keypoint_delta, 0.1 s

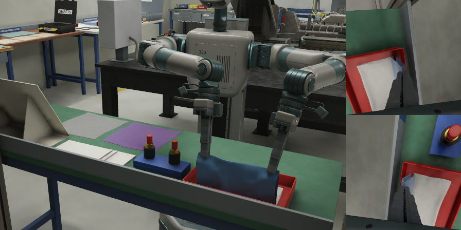R 108 513 1073, -5 93 -36, 42 35 84, 3. L 293 514 979, -26 93 -25, -42 -35 -84, 2. Base. Camera 645, 1 34 94, 100 -1 0

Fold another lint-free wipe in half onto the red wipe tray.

R507515514498498496502501504 L508514514497499496501502504
